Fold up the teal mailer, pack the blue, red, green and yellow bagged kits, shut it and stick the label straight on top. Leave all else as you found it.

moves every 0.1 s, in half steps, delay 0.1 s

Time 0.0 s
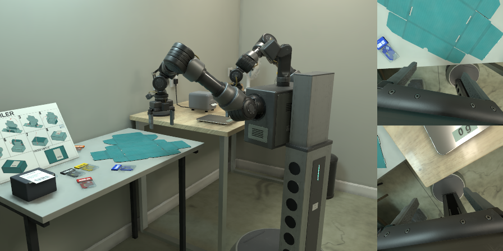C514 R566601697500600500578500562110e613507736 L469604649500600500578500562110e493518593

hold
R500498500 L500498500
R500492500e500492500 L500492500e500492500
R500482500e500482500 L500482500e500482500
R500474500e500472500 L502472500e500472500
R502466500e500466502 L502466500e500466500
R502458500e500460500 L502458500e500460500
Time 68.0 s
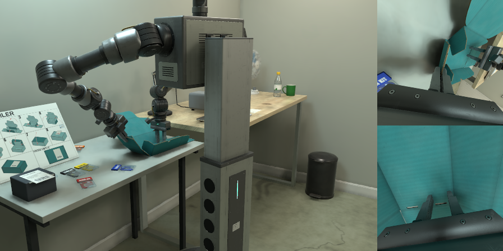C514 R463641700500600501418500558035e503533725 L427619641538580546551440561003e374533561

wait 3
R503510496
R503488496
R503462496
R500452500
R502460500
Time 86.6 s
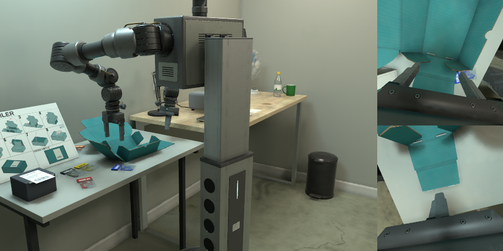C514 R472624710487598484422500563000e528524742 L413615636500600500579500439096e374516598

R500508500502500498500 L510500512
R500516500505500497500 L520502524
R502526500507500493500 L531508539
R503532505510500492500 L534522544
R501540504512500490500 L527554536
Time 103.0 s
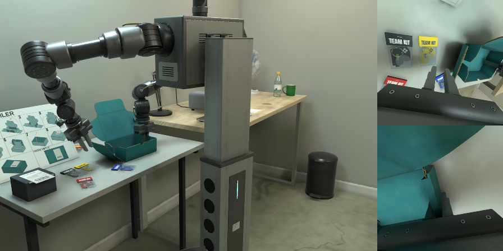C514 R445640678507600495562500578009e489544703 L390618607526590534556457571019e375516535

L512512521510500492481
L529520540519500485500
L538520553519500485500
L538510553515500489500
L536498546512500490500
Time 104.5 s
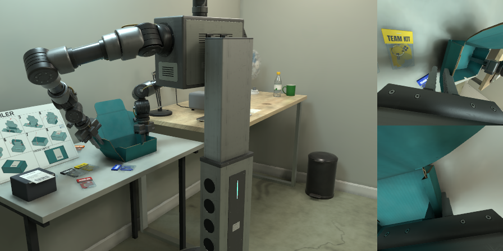C514 R445640678507600495562499578009e489544703 L400619619534583544551444565016e375522540

L534508545471502521500e478504600
L543498560471502523500e480504629
L548496565478500518500
L549504563487500512500
L542514555495500505500
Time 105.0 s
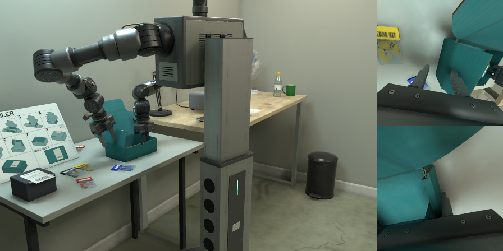C514 R445640678507600495562500578009e489544703 L409620632519595524559469575051e371523564

L539522551495502503500
L526534534491500502500
L513542519487500506500
L501548504478500508500
L496546497471502513500e523512588
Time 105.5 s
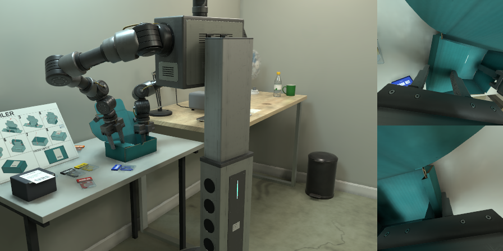C514 R445640678507600495562500578009e489544703 L416627640515597517560477577052e374529582

L495546495469502512500
L495542497471502511500
L496536499480502506500
L496532497489500504500
L496522497
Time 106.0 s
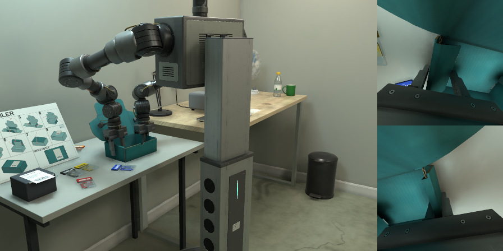C514 R445640678507600495562500578009e489544703 L416637639508600496562498578052e380533600

hold
hold
hold
L493500493500500500460
L487498485500500500460
L487498485500500500460
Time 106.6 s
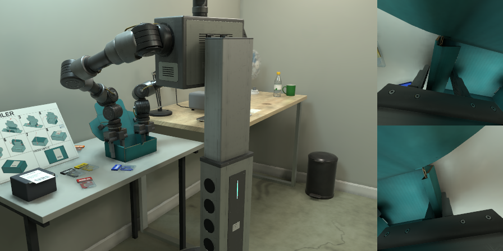C514 R445640678507600495562500578009e489544703 L415638639507600495562499579052e381535601

L490496490500500500460
L496496497500500500465
L498494500
L501496504500500500500
hold
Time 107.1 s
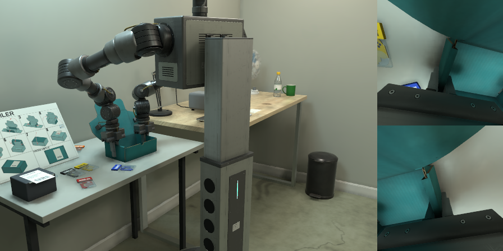C514 R445640678507600495562500578009e489544703 L413638636507600495562500579009e380534598

hold
hold
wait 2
L503506505502500498506
L503512505
L503516505
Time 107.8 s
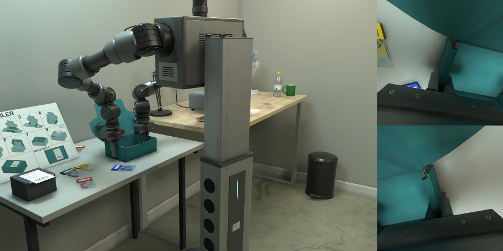C514 R445640678507600495562500578009e489544703 L413638636507600495562500578009e380534599

L503522505
hold
L503514505
hold
hold
hold
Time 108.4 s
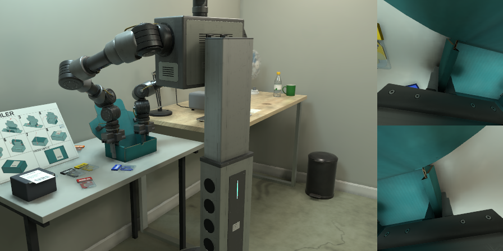C514 R445640678507600495562500578009e489544703 L413639636506600495562500578009e380535599

hold
R500508498500500500515 L503510505500500498515
hold
hold
hold
hold
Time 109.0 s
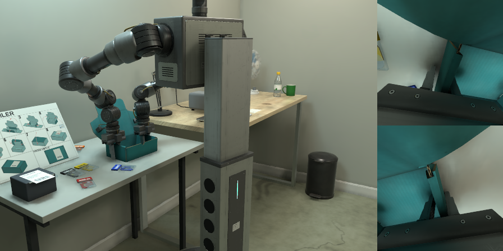C514 R445641677507600495562500578024e489545703 L413641637507600495562500578024e381536599

hold
R502478500500494500500 L500478498500506500500e493478505
R502444500500482500500 L498444500500518500500
R500412502498474502500e491438537 L498412502502526500500
R500404502498470502500e486420538 L500404500502528498500
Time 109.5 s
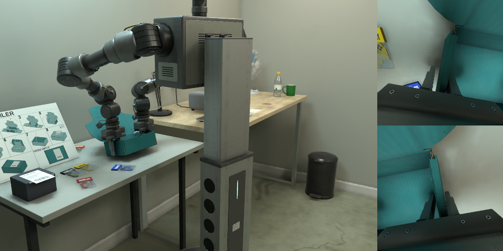C514 R445634677507600495556500583024e489542705 L413634637507600495568499573024e379532600

R505422507501468504500e489418536 L498422491505532503500
R514460513508464512500e501444535 L489460484508536510500
R517494518510470512500 L485496481510532512500
R512514513505484507500 L490514490
R508522512502494500500 L494522491
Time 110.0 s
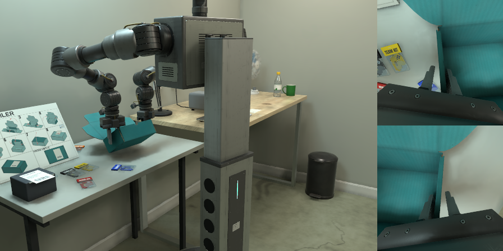C514 R446622678500600500533500594027e488527713 L412621635501600501585499553027e375521597

R508526512 L494526491
R508522512 L492520490
L494512489
R508504512502498500500
hold
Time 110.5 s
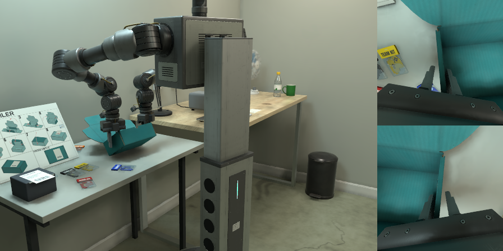C514 R446625679500600500533500595027e489530712 L412625635501600501585499553027e376524597

hold
R506504509 L493502493
R503504507 L495502495
R502504502 L499504496
R502506500 L501506496
R509514498 L505512493
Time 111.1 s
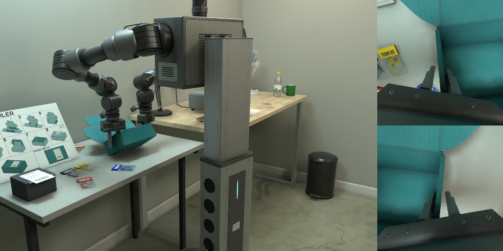C514 R446626678500600500532500595026e488530712 L412625635500600500585499553026e376524597

R513520494 L510518490
R518524491 L515522487
R520526490 L515526485
R521530488 L516530483
R520532490 L516532483500500500500
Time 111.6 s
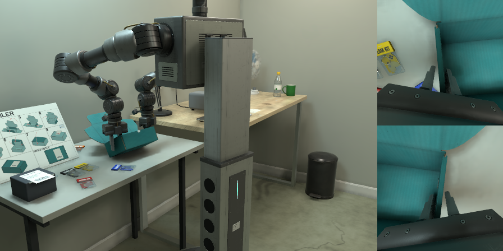C514 R449630676500600500532500595025e489533711 L415629633500600500585500553025e377528597

R518534489 L515532485
R518532493 L515530489
R513530494 L510528490
R511526498 L507524493
R506518499 L503516495
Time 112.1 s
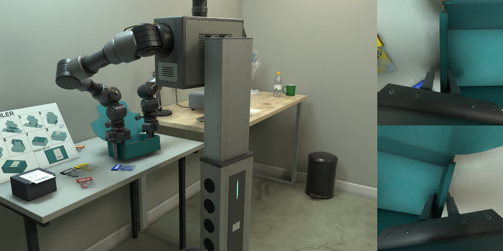C514 R453637673500600500532500595025e491539710 L419637630500600500585500552025e379534596

R504510501500502498500 L502506498500498500500
R496504499500516498500 L501500506500484500500e501498506
R493500496500528500500 L504498511500472500500
R493500496502524500500 L504498511500476500500
R496500499 L503500505
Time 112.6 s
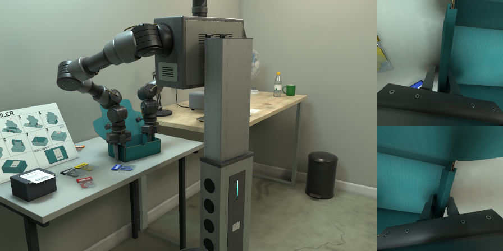C514 R452639673501600500538500592024e491541709 L419639631500600500581500558024e380536597

hold
hold
hold
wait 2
R502500500 L500500498
R504500499
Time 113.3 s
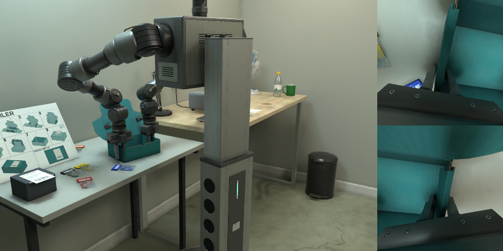C514 R452639672500600501545499589024e491541708 L420638632500600500577500564024e380536597

hold
hold
hold
R500498500500520500500e502498502 L490498510500496500500
R500496502500540500500 L478498520500494500500
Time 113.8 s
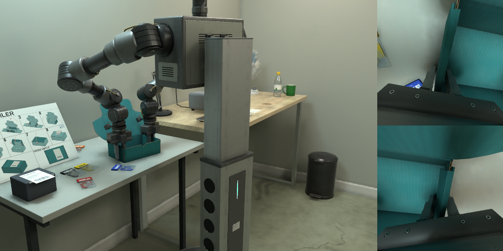C514 R452639672500600501545499589024e491541708 L420639631500600500577500564024e380536597

R500496502500550500500 L470496527500492500500
R502498502500548500500 L473498525500492500500
R500498500500532500500 L482498517
hold
hold
